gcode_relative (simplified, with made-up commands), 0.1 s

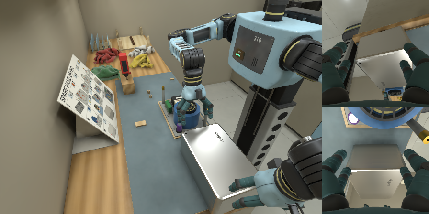R 404 132 993, -2 28 -96, -100 -2 1, 96, tips 19 -56 131, 19 56 131, -19 56 132, -19 -56 131. L 392 458 1011, -8 -25 -97, 95 -31 0, 96, tips 18 56 132, 19 -56 131, -19 -56 131, -19 56 131. Base. Camera 656 580 1440, -20 -76 -62, -96 28 -3

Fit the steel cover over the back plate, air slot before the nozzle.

T1 G91 G1 X0.2 Y0.3 Z-1.4 A0.0 B0.0 C0.0 S96.2
T2 G91 G1 X0.0 Y1.6 Z-8.4 A-0.5 B0.0 C3.7 S96.1
